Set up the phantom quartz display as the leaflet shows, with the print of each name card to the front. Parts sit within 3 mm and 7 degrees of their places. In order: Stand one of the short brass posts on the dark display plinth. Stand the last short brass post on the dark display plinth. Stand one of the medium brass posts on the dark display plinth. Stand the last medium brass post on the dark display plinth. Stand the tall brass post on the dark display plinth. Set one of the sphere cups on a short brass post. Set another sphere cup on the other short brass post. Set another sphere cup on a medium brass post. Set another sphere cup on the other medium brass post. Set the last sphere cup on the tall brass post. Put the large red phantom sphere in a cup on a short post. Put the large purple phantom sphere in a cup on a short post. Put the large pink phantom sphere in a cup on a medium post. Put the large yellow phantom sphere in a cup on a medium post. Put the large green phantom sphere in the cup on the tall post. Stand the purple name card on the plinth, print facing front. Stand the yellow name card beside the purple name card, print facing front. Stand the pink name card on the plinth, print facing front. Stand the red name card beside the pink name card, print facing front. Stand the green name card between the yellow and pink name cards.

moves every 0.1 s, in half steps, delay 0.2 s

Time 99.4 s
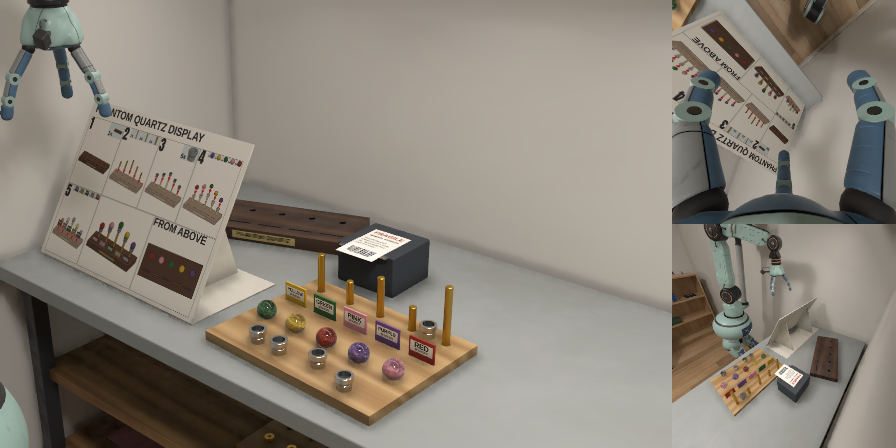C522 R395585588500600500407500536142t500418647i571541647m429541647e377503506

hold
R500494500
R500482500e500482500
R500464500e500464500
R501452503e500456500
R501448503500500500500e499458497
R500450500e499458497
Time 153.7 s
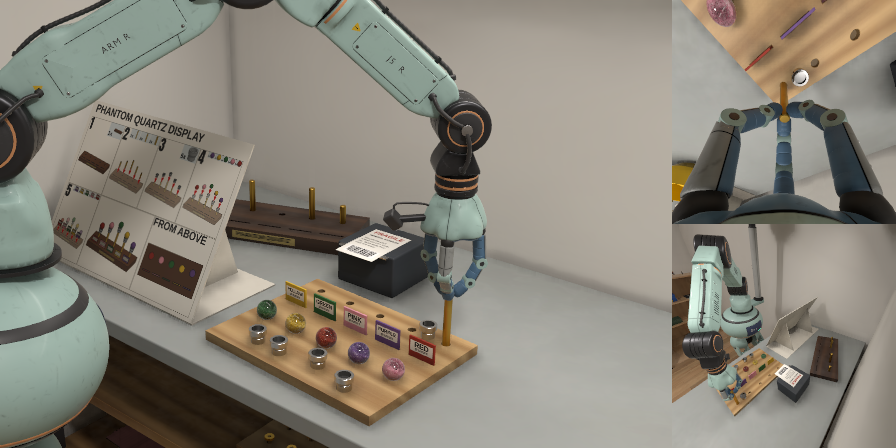C522 R544640544500600500532500595006t500489645i510506645m491505645e474528537

R496432509
R487416523
R476418542
R464436561
R456460579t500514492i482489488m518490488
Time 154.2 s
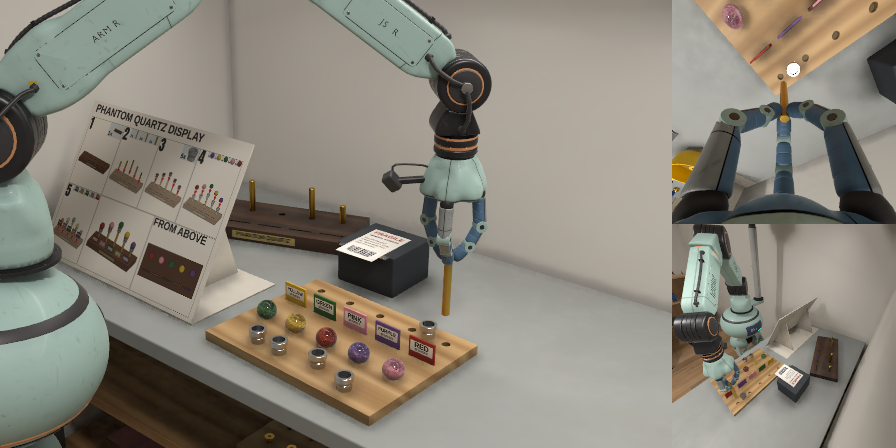C522 R543625546500600500532500595006t500489645i510506645m491505646e468520538

R452484588
R448496595
R445500596
R446500594
R446500594
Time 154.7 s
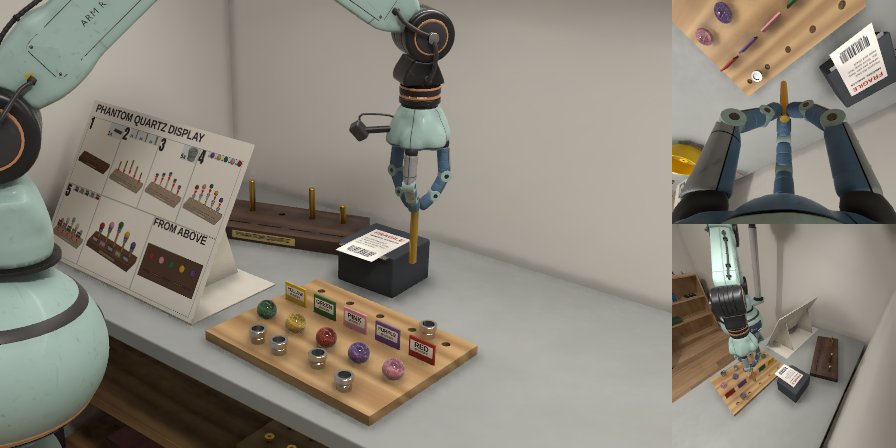C522 R531615568500600500532500595006t500489645i510506645m491505646e458511547

R444500595
R445500593
R445500596
R445500596
R446502594
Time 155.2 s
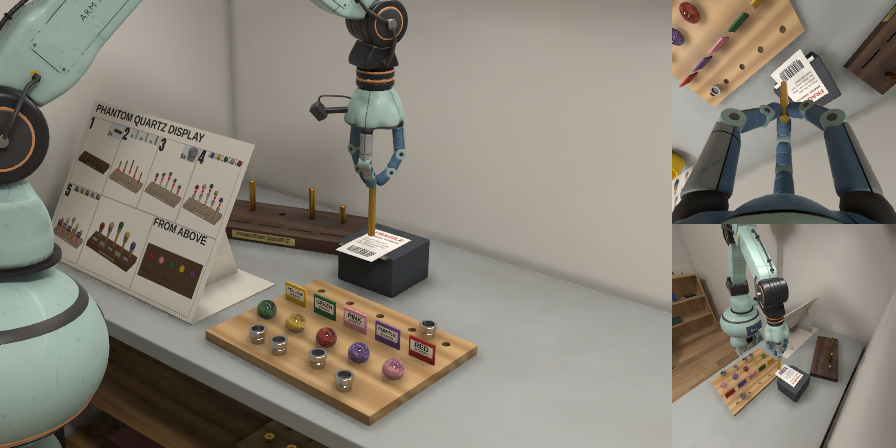C522 R516616594500600500532500595006t500489645i510506645m491505646e450510558

R446502594
R445500596
R444502595
R444502595
R446500594
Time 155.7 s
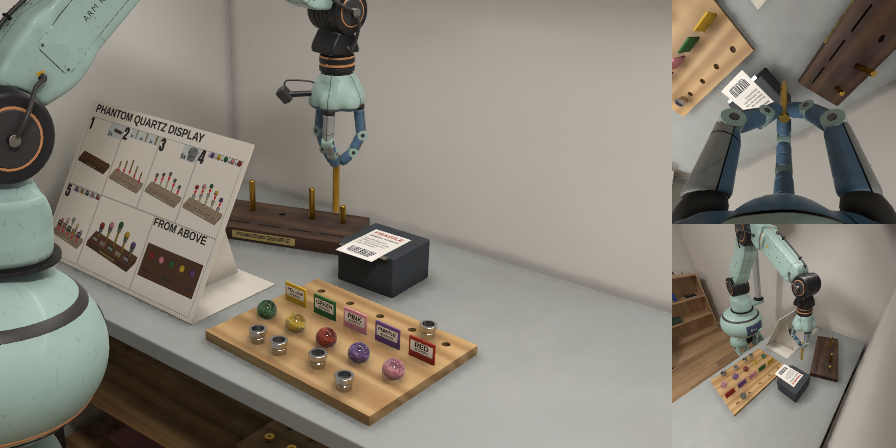C522 R501616621500600499532500595006t500489645i510506645m491505646e445513569

R445500596
R445502596
R447508592
R450520587
R457538572
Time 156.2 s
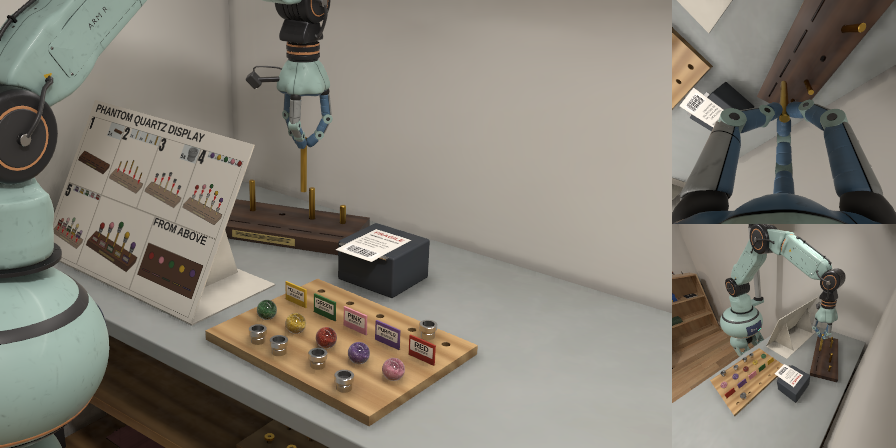C522 R486616647500600499532501595006t500489645i510506645m491505646e440521583

R468558553
R484564530
R494556513i483488488m517490489
R499538502
R499518497
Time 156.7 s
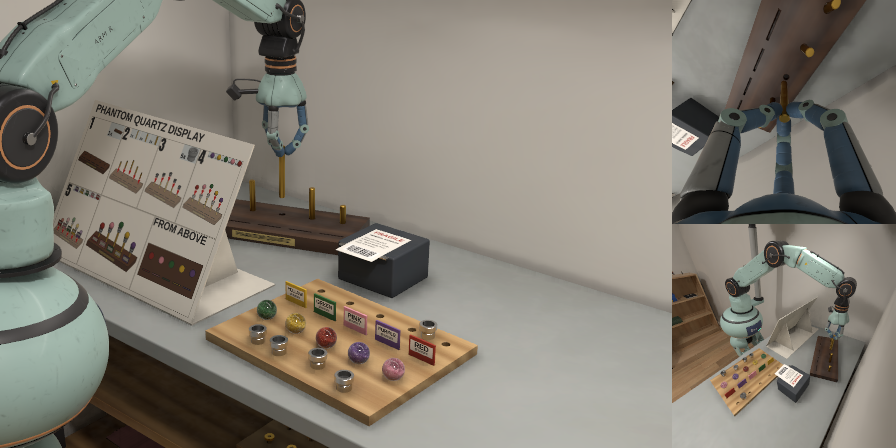C522 R476628665500600499532501595006t500489645i510506645m491505646e437535594

hold
R500498500
hold
hold
hold
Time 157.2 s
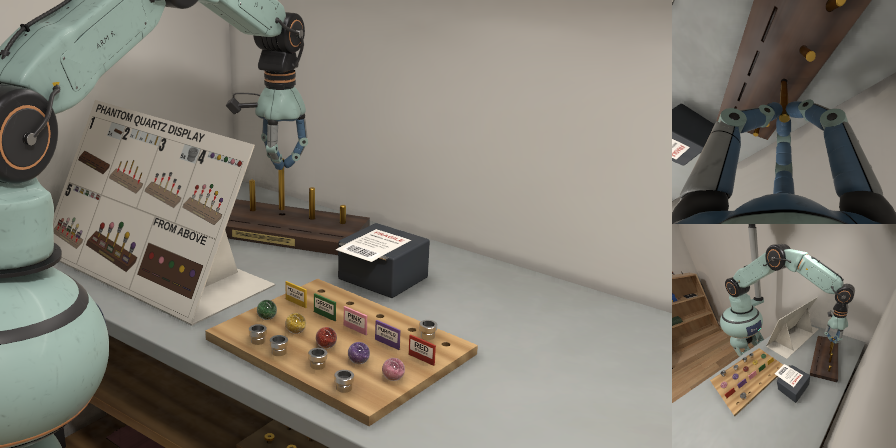C522 R476633665500600500532500595006t500489645i510506645m491505646e438537595

R502504501
R502508501
R502512501
R500514500
R500514500
R500514500
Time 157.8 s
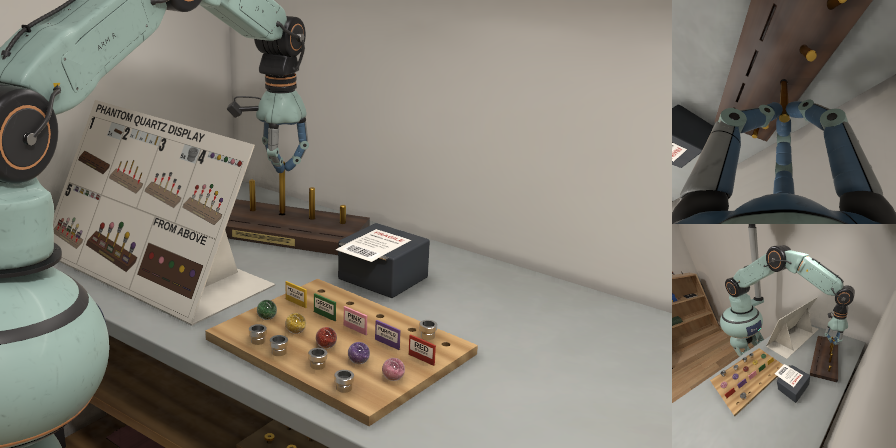C522 R476635665500600500532500595006t500489645i510506645m491505646e438538596

R500514500
R500514500
R500508500
hold
hold
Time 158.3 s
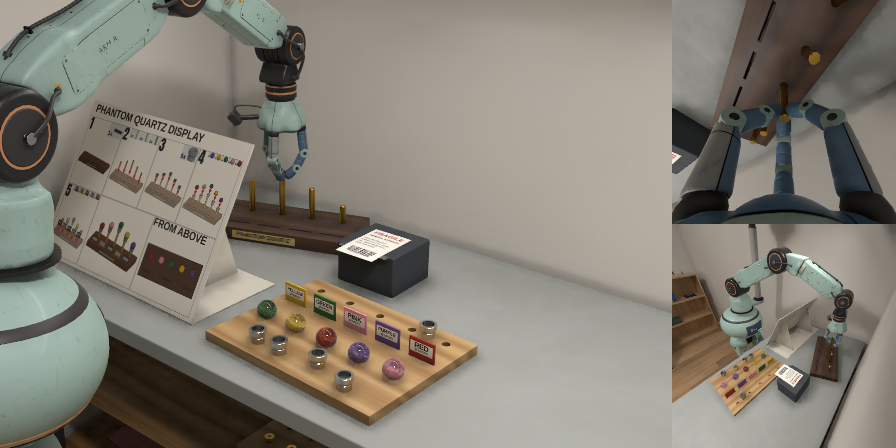C522 R476639665500600500532500595006t500489645i510506645m491505646e439540596

R500500500t500507496i491494494m509495495
Rt500501500i499500500m501500500
Rt500498500i502501500m498501500
Rt500496500i503502500m497502500
Rt500489500i509505500m490506500
R500500500t500483500i515508500m484509500
Rt500487501i512507501m487507501
Ri507504501
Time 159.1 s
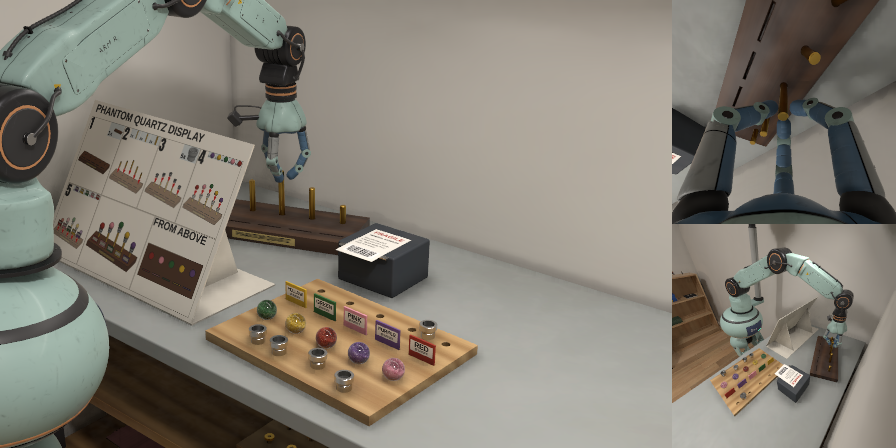C522 R476639665500600500532500595022t500480646i517509646m484509646e439540597

hold
hold
hold
R500498500
R500496500
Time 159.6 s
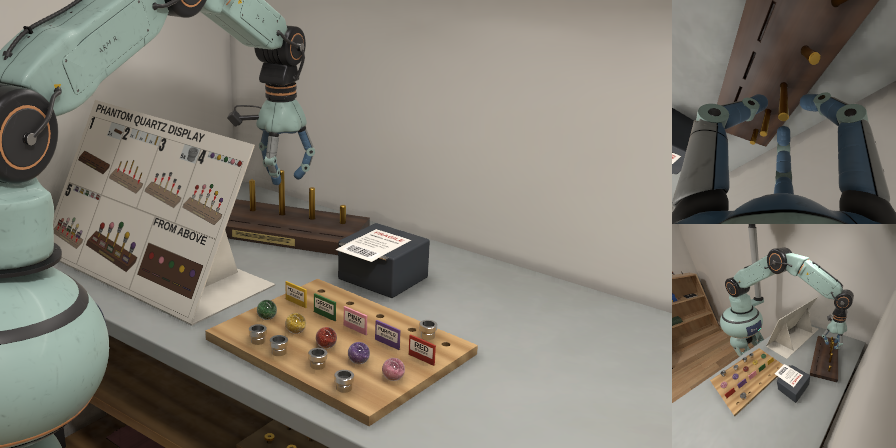C522 R476639665500600500532500595043t500470647i526515647m474515647e439540596

R500494500
R500482500
R501462498
R506454487
R517458468
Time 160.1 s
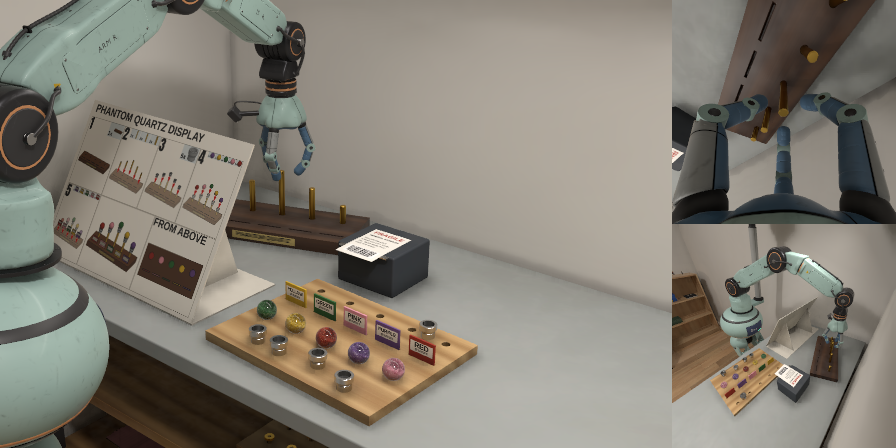C522 R476636665500600500532500595043t500470647i526515647m474515647e438539596

R532474447
R544490426
R552502410
R554510406
R555514402
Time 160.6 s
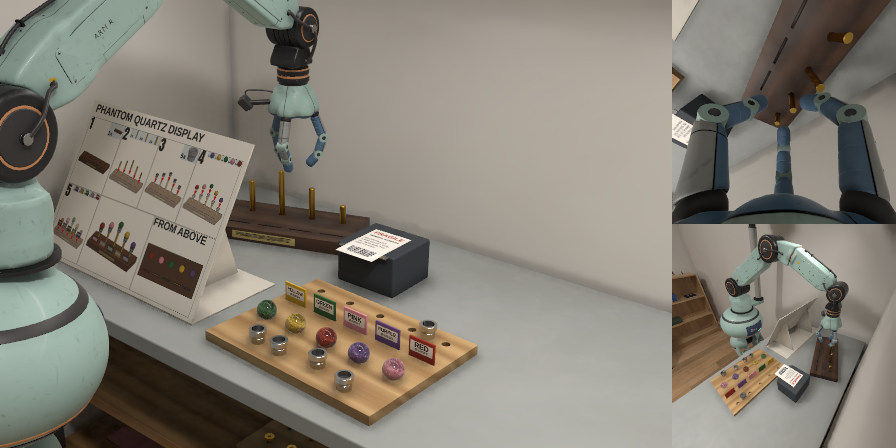C522 R484629651500600500532500595043t500470647i526515647m474515647e440529588

R555516404
R550516404
R545514400
R535514399
R523516396
